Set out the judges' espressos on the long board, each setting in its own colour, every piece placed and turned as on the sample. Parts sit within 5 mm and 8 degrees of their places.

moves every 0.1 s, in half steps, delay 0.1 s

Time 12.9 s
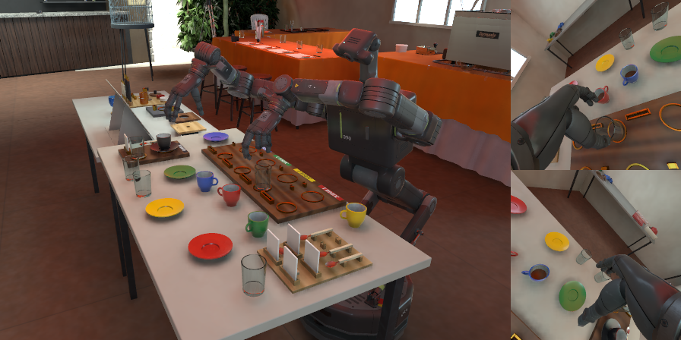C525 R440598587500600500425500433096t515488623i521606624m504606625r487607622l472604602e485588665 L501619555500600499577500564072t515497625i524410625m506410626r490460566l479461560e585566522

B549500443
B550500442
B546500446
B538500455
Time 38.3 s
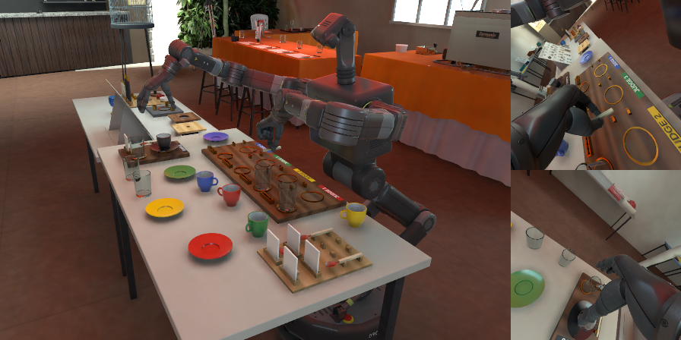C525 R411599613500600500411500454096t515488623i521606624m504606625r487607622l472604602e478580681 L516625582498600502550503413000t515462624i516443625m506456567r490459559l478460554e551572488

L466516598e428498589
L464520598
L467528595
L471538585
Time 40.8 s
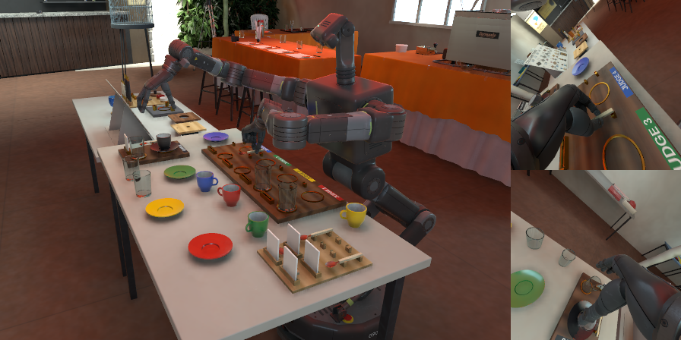C525 R411599613500600500411500454096t515488623i521606624m504606625r487607622l472604602e478580681 L501643622497600504551505414000t515462624i516443625m506456567r490459559l478460554e526590521

L504506500e499522502
L503504499
L503504499
L503504499
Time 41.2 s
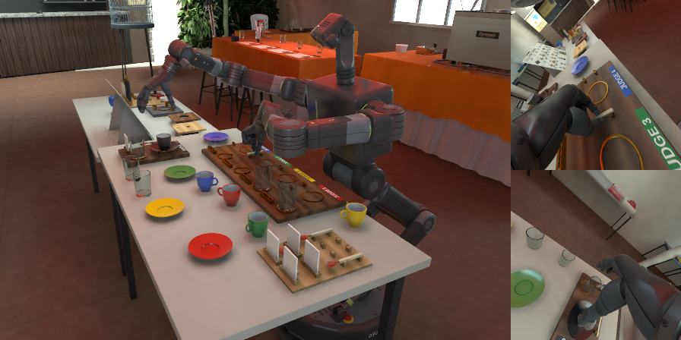C525 R411599613500600500411500454096t515488623i521606624m504606625r487607622l472604602e478580681 L501644622497600504551505414000t515462624i516443625m506456567r490459559l478460554e526595521

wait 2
Lt501495499i501505499r500499500
L502498501t500498500i500502500
Lt500501500i500499500r500501500
L503496499t500501500r500501500
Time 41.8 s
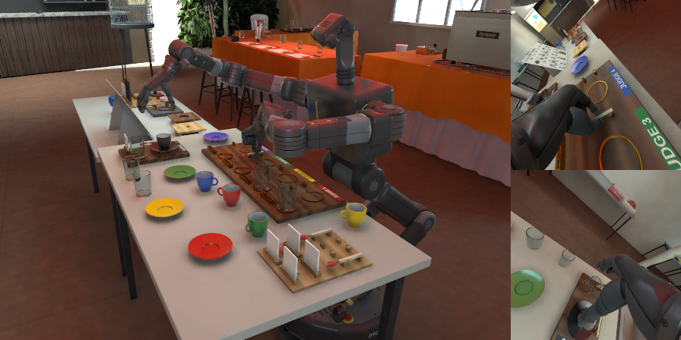C525 R411599613500600500411500454096t515488623i521606624m504606625r487607622l472604602e478580681 L501645622497600504551505414000t515463625i516443626m506456567r490459559l478460554e526595521

L503488499t500502499i500498499
L503478497t500502500i499497500
L509466482t500506500i499494500m500500501r500500501l500500501
L515456463t500510500i499491500m500501503r500500503l500501502
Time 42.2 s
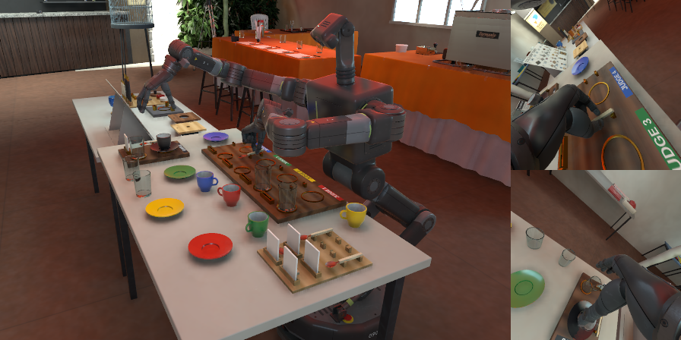C525 R411599613500600500411500454096t515488623i521606624m504606625r487607622l472604602e478580681 L502642622497600504551505414002t515465624i516441625m506456567r490460559l478460554e526594521

L524458436m500502504r500500504l500501504
L531466415m500501504l501501504
L537472405r500500502l501500502
L539476401m500500502r500500502l500500502e560484412
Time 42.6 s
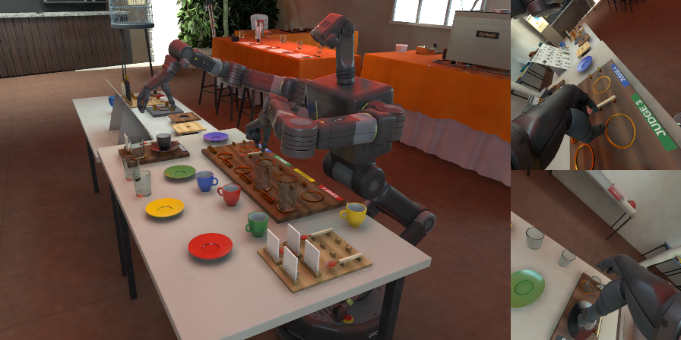C525 R411599613500600500411500454096t515488623i521606624m504606625r487607622l472604602e478580681 L506635610497600504551505414014t514474624i515433625m506458571r490460563l478461558e531590509

L537480399498502499500m500500502r500500502l500500501
L537484399m500499502
L537486399499502497500
L537486399
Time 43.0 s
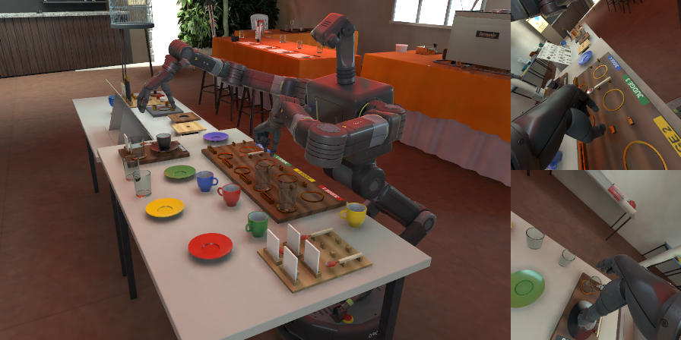C525 R411599613500600500411500454096t515488623i521606624m504606625r487607622l472604602e478580681 L513631589497600504551505414015t514475624i515432625m507458573r490460565l479461559e546588490

L537488399m500499501
L538488397498500499500e607502440
L538490397e615500446
L537490399
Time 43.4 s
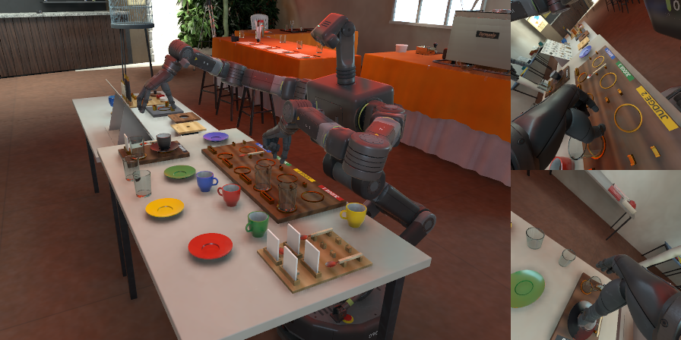C525 R411599613500600500411500454096t515488623i521606624m504606625r487607622l472604602e478580681 L521629567498600504551504414016t514475624i515432625m507457574r490460566l479461559e568589474

L537490399499500497500
L537490399
L537490399496502498500
L536490398
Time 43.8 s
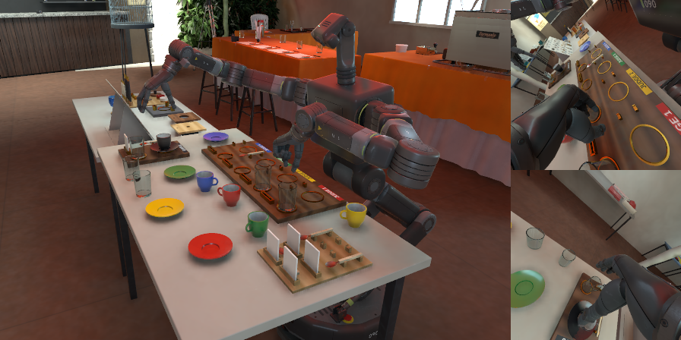C525 R411599613500600500411500454096t515488623i521606624m504606625r487607622l472604602e478580681 L530626543498600503551504414016t514475624i515432625m507456574r490460566l479461559e593591467

L536490398
L538492397499500497500
L537492399
L537492400
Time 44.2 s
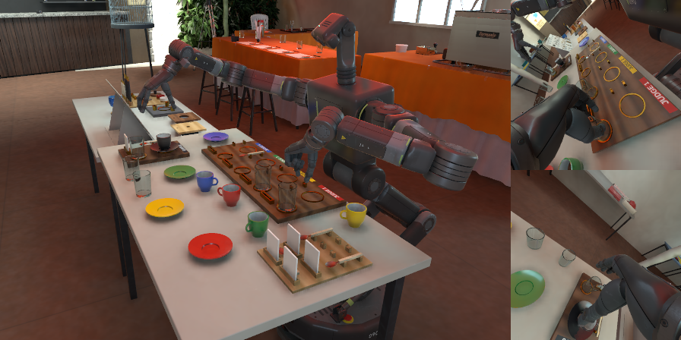C525 R411599613500600500411500454096t515488623i521606624m504606625r487607622l472604602e478580681 L536625524498600502550503414016t514475624i515432625m507456574r490460566l479461559e615592467

L535494400
L535496400
L537500399498502499500
L537502400
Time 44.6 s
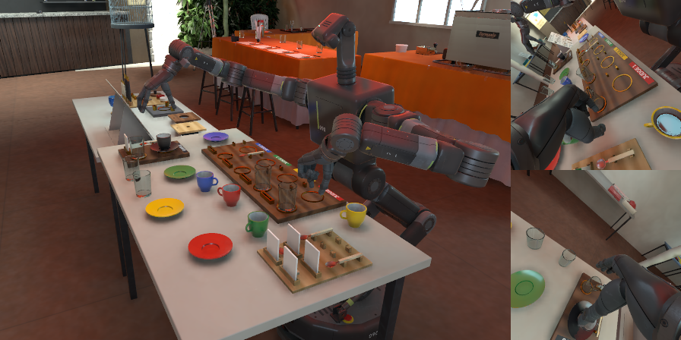C525 R411599613500600500411500454096t515488623i521606624m504606625r487607622l472604602e478580681 L545624499499600502550503414016t514475624i515432625m507456574r490460566l479461559e629591470

L537504399
L537508400496500498500
L536516402
L533522403
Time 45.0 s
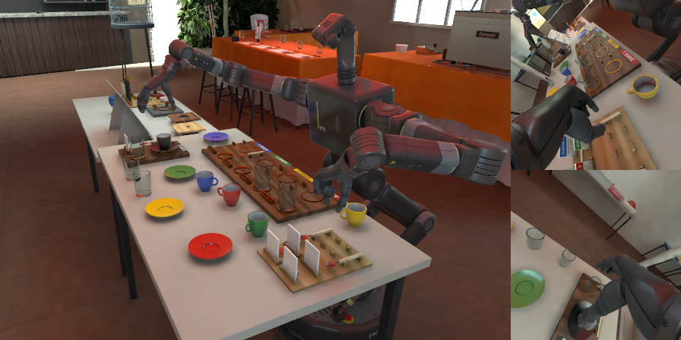C525 R411599613500600500411500454096t515488623i521606624m504606625r487607622l472604602e478580681 L553626477499600501550501413016t514475624i515432625m507456574r490460566l479461559e635591472

L533534410
L530546417
L522554442
L514556465
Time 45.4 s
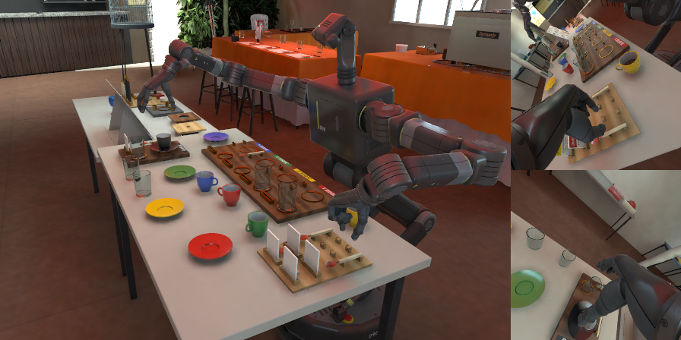C525 R411599613500600500411500454096t515488623i521606624m504606625r487607622l472604602e478580681 L559634459499600501550501413016t514475624i515432625m507456574r490460566l479461559e635591472

L506542485
L502528496
L499512502
L501502503
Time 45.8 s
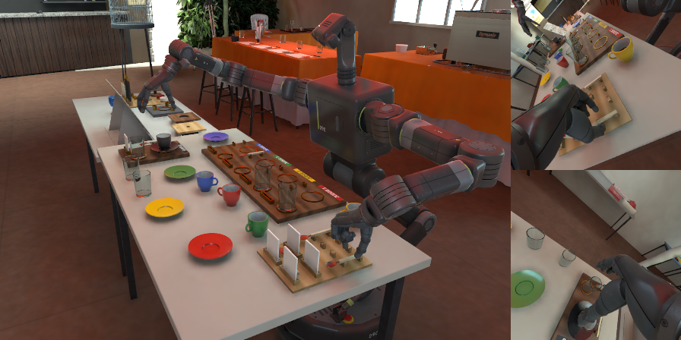C525 R411599613500600500411500454096t515488623i521606624m504606625r487607622l472604602e478580681 L560643455500600501549501413016t514475624i515432625m507456574r490460566l479461559e634592472

hold
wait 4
L500496504
hold
hold
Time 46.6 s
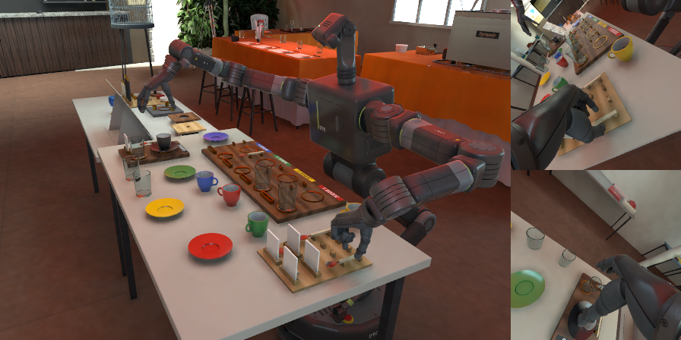C525 R411599613500600500411500454096t515488623i521606624m504606625r487607622l472604602e478580681 L560643455500600501550501413016t514475624i515432625m507456574r490460566l479461559e634592472

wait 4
L501504503t500495500i500505500
L501512503
L501516503498500499500i500505500
L501516503t501496500i501505500
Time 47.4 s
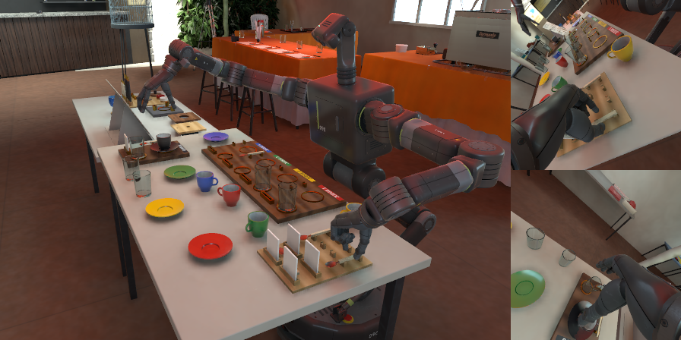C525 R411599613500600500411500454096t515488623i521606624m504606625r487607622l472604602e478580681 L560644456500600500550501413011t515471624i515435625m507456574r490460566l479461559e634592472

L501514503t501496500i501505500
L501508503t500496500i500505500
L501502503t500496500i500505500
L501500503t500496500i501505500
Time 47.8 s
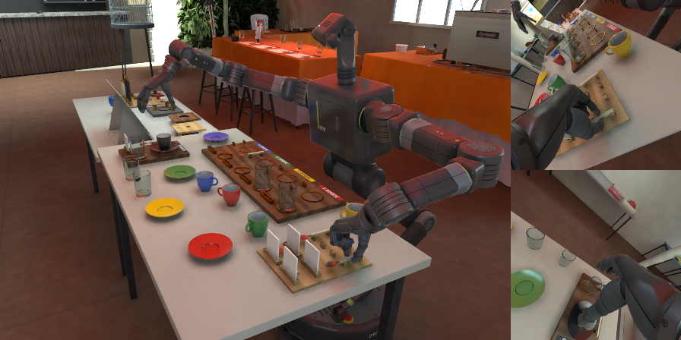C525 R411599613500600500411500454096t515488623i521606624m504606625r487607622l472604602e478580681 L560648456500600500550500413003t515467624i516441626m507456574r490460566l479461559e634593472

Lt500496500i501506500
Lt500499499i500502499
Lt501495498i501506497m500500498r500500499l500500499
Lm500500497r500500497l501500497
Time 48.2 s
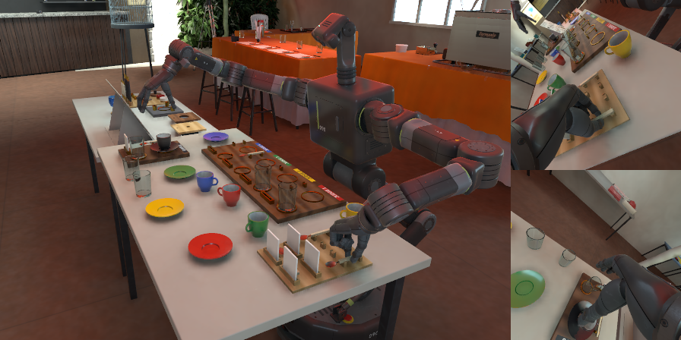C525 R411599613500600500411500454096t515488623i521606624m504606625r487607622l472604602e478580681 L560648456500600500550500413000t515465625i516445626m507456574r490460566l479461559e634593472

Lt501493498i501506498m500500497
Lm500500497r500500497
Lt500494499m500500497r500500497l500499498
Lm500500497
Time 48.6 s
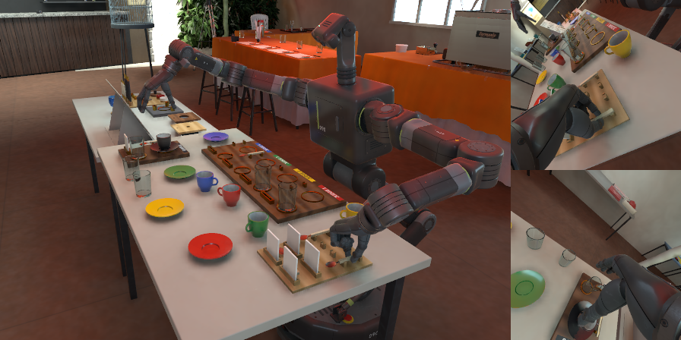C525 R411599613500600500411500454096t515488623i521606624m504606625r487607622l472604602e478580681 L560648456500600500550500413000t515464624i516445625m507456571r491460563l479461557e634593472

hold
Lm500500498r499499498l500499498
L500496500
L500494500
